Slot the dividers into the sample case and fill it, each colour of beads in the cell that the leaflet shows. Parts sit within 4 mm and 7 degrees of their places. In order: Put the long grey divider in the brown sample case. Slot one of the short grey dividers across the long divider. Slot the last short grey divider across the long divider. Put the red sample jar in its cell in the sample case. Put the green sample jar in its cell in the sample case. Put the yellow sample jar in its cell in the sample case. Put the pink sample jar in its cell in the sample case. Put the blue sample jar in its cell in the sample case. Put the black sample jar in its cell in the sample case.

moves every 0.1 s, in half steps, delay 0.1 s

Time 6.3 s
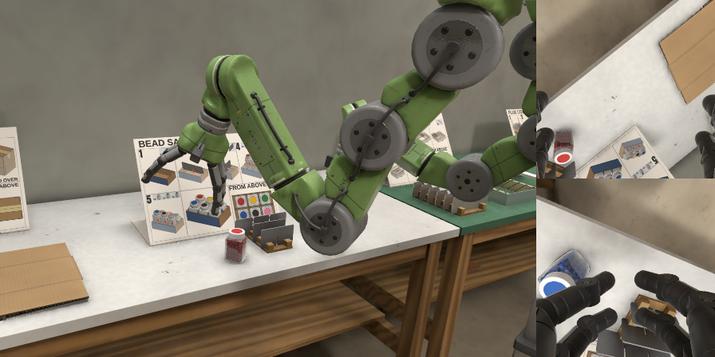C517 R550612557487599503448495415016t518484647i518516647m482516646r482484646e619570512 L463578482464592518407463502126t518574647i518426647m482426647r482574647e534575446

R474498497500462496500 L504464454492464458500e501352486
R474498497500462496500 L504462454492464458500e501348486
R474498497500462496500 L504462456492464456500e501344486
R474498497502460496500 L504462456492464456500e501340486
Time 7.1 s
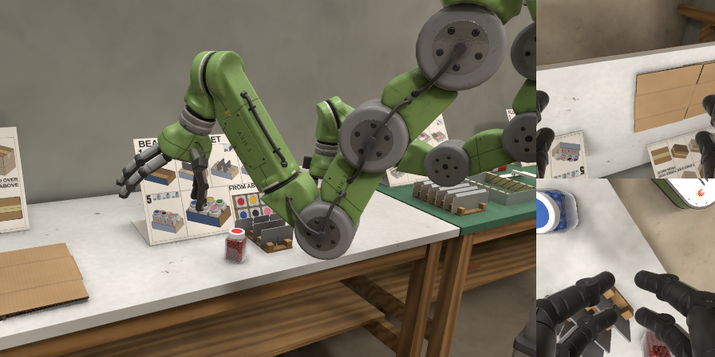C517 R538611556493600498501498400016t518484647i518516647m482516646r482484646e607564518 L455576467460590515418472450126t518574647i518426647m482426647r482574647e531575441

R474496497502462496500 L510460456496464452500e505334486
R476498497504462494500 L510458456496466454500e505336486
R478498497504464496500 L510458456498466454500e505336486
R480498497504470496500 L510460456498466454500e505338486
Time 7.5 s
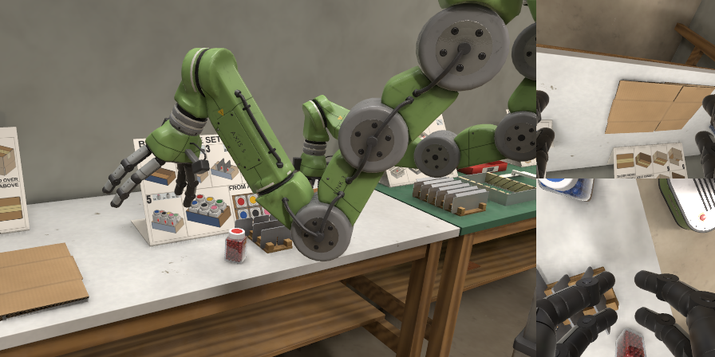C517 R533611556498600498528499404016t518484647i518516647m482516646r482484646e601560519 L451574459458590513433479429126t518574647i518426647m482426647r482574647e529574438

R486498497502478498500 L510460458500466454500e504340488
R492498498502484498500 L510460460500464456500e504344488
R498500500 L510460458500464456500e504348488
L512462460500466458500e506352490
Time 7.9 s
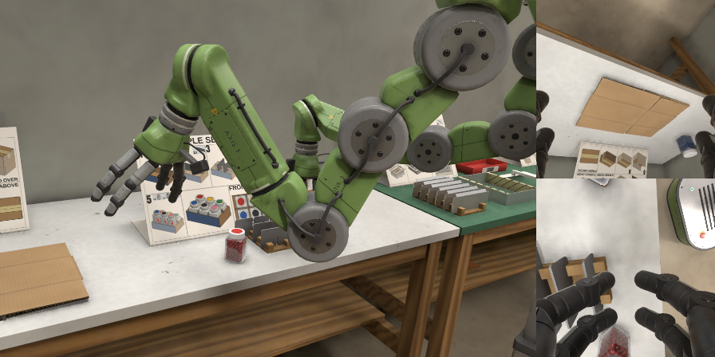C517 R529611555500600500544500410016t518484647i518516647m482516646r482484646e597557520 L448572451456589512452488413126t518574647i518426647m482426647r482574647e526573435

R504498500500500502500 L515466473498478458500e510354492
Le514356499
Le514356499
Le514356499
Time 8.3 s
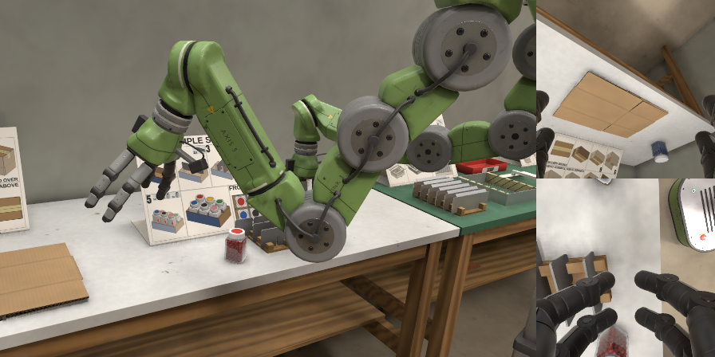C517 R529611555500600500546500411016t518484647i518516647m482516646r482484646e597557520 L446571446455589509466492406126t518574647i518426647m482426647r482574647e525573434

Le514356499
Le514356499
Le514356499
L522470493e514356499
Le514356499
R504498500 Le514356499
R506498500 Le514356499
Le514356499
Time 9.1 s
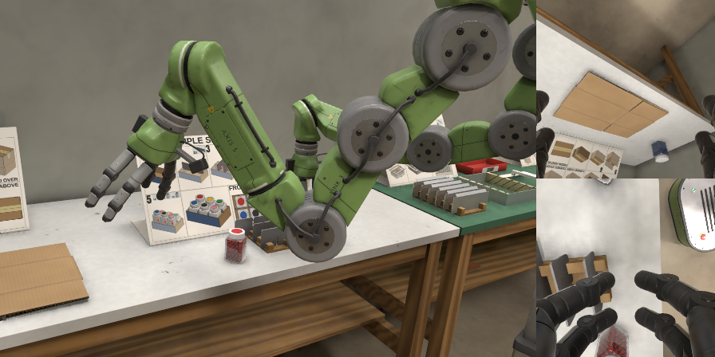C517 R529611555500600500545500411016t518484647i518516647m482516646r482484646e597557520 L446571447455589509466492406126t518574647i518426647m482426647r482574647e525573434

R504498500 Le514356499
Le514356499
Le514356499
Le514356499
Le514356499
Le514356499
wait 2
Le514356499 B502499501
Le514356499 B510494503
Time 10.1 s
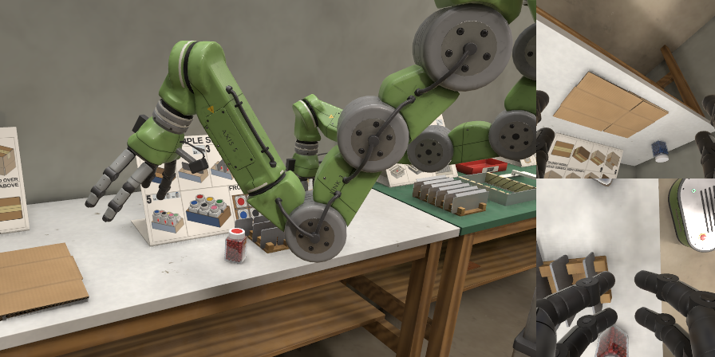C517 R529611555500600500545500411016t518484647i518516647m482516646r482484646e597557520 L446571447455589509466492406126t518574647i518426647m482426647r482574647e525573434

Le514356499 B522488507
Le514356499 B534482512
Le514356497 B542478515
Le514358497 B546475515
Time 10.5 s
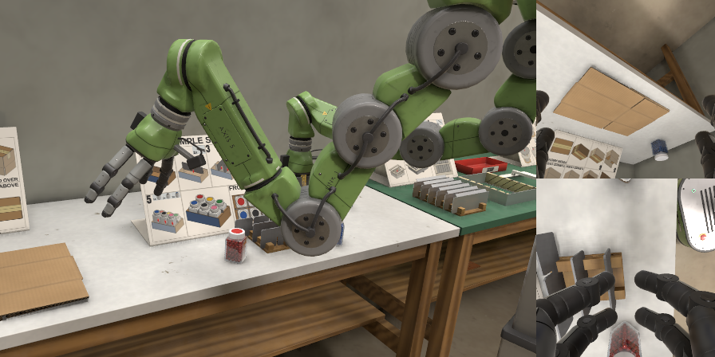C517 R524610563500600501548501412016t518484647i518516647m482516646r482484646e593557528 L444570452454588508468492406126t518574647i518426647m482426647r482574647e523573441

Le514356497 B546475515
Le514356497 B542478514
Le516358497 B533482512
Le516356499 B522488508
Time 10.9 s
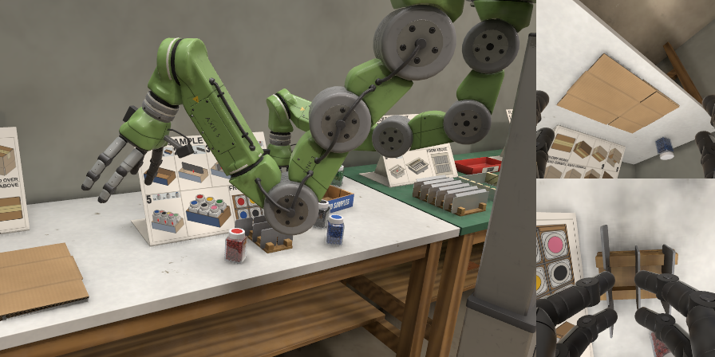C517 R512612581500600499551499414016t518484647i518516647m482516646r482484646e584557547 L436571467454589505472491404126t518574647i518426647m482426647r482574647e517573457

Le514356501
Le512356501
Le512356502
Le512356502
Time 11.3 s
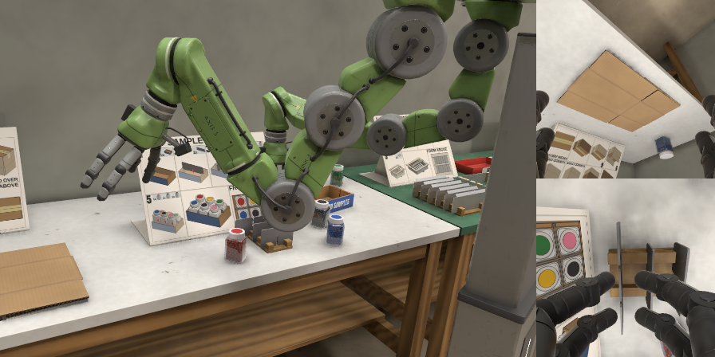C517 R510611582500600500552500415016t518484647i518516647m482516646r482484646e581558552 L436571468454589506473492404126t518574647i518426647m482426647r482574647e515573461

Le512356502
Le514356501
Le514356499
Le516358499
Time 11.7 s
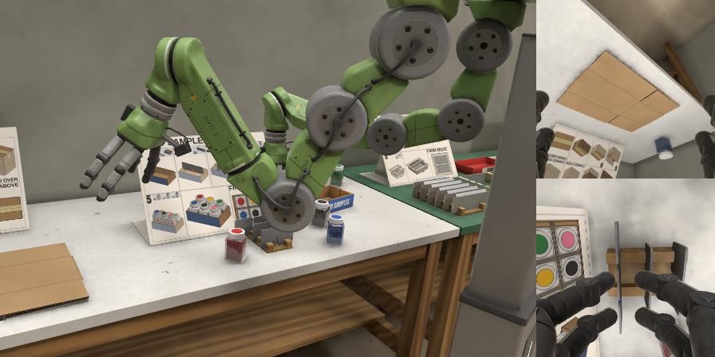C517 R510611583500600500552500415016t518484647i518516647m482516646r482484646e580557552 L435571468454589506473492404126t518574647i518426647m482426647r482574647e515573461

Le516358499
Le516356499
Le514356501
Le514356501
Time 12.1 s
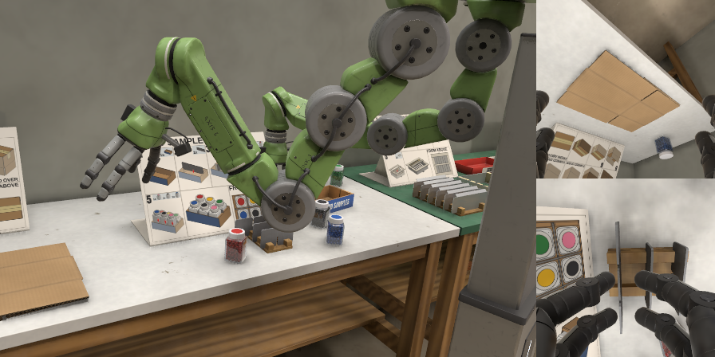C517 R510611582500600500552500415016t518484647i518516647m482516646r482484646e581557552 L436571468454589506473492404126t518574647i518426647m482426647r482574647e515573461

Le514356501
Le514356501
L504498500500500500500
hold
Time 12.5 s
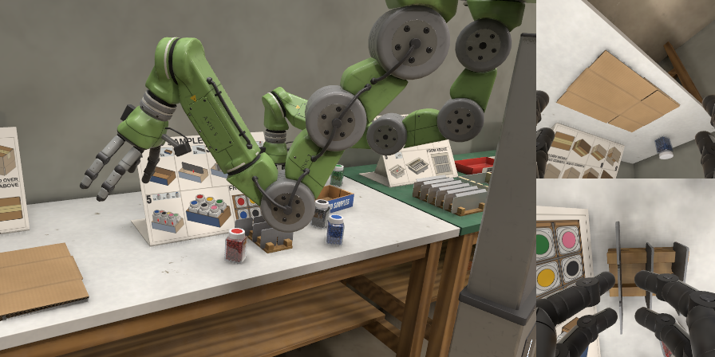C517 R510611583500600500552500415016t518484647i518516647m482516646r482484646e581557552 L435571468454589506473492404126t518574647i518426647m482426647r482574647e515573461

R500500498
R494510498
R486526497
R480544497
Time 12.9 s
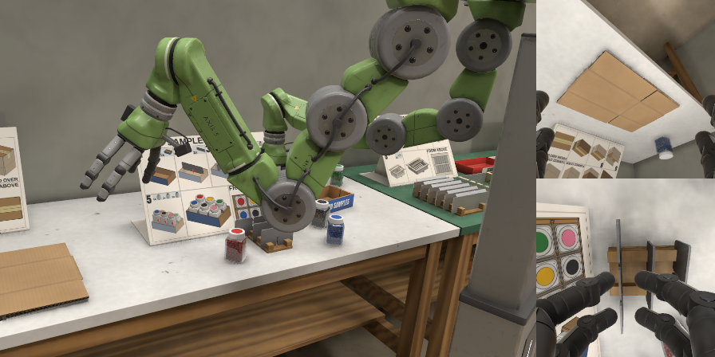C517 R508613582500600500552500415016t518484647i518516647m482516646r482484646e580558552 L436571468454589506473492404126t518574647i518426647m482426647r482574647e515573461

R480550497
R484546497
R492542498 L504496500
R498542498
